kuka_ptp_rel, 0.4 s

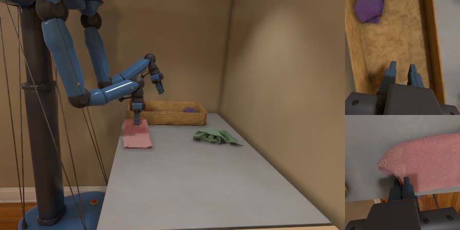R joints -45 8 97 1 -104 33, 368 71 873, 0 1 -100, 20 -98 -1, 7. L joints 25 6 121 7 -105 -34, 481 376 1000, 37 5 -93, -18 -98 -13, 26. Torso joints 742. Base. Camera 564 -1198 1306, 0 96 -28, 100 2 6

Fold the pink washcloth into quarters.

R: PTP_REL {A1 18.19, A2 -7.24, A3 11.16, A4 17.51, A5 0.52, A6 -13.10}
R: GRIP(4.7)
L: PTP_REL {A1 0.16, A2 0.07, A3 -0.18, A4 0.11, A5 0.06, A6 -0.11}
